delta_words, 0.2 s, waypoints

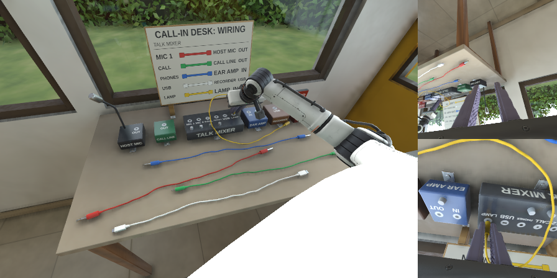R 114 458 618, -13 81 57, -98 -1 -21, 11. L -490 340 18, 13 57 81, -99 0 16, 32. Base. Head -33 46. Camera 534, 0 72 69, 100 0 0

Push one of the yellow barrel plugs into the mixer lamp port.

R down 12 near 1 tipnear 1 close 11 L away 1 tipaway 0 B500500500 E500500
